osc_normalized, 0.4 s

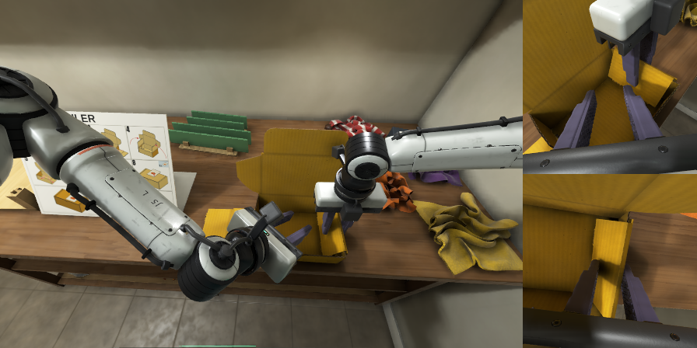R 382 -187 53, 0 -7 -100, -6 -100 7, 32. L 367 -82 111, 55 -58 -60, -71 -70 2, 41. Base. Head 0 49. Camera 148 0 535, 66 0 -75, 0 -100 0

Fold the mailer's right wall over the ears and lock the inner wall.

[0.000, 0.000, 0.000, 0.000, 0.000, 0.000, 0.51, 0.249, 0.523, -0.049, 0.129, 0.240, 0.853, 0.31, 0.000, 0.000, 0.000, 0.000, 0.000]
